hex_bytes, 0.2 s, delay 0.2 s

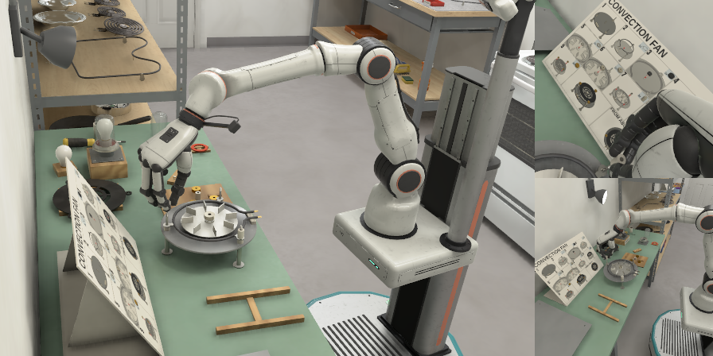R -181 765 1239, -1 100 -1, -73 -2 -68, 6, tips 21 51 176, 34 77 178, 9 78 178, -15 61 80, -31 59 73. Base. Camera 919, 4 48 88, 100 -8 0

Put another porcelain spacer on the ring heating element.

7FE8018327E5802801FFF800800800800800800800800800800800800800800800800800800
